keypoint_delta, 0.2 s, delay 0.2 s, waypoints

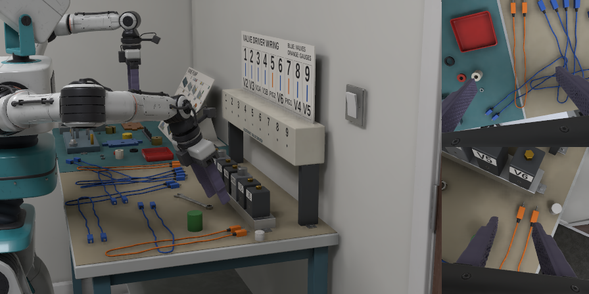R -18 522 1582, 37 90 23, 54 -1 -84, 56. L -302 379 2223, 0 100 0, 21 0 -98, 128. Base. Camera 626, 0 24 97, 100 2 0

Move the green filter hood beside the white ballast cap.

R434514529506497504504498503 L500500500 B499500500
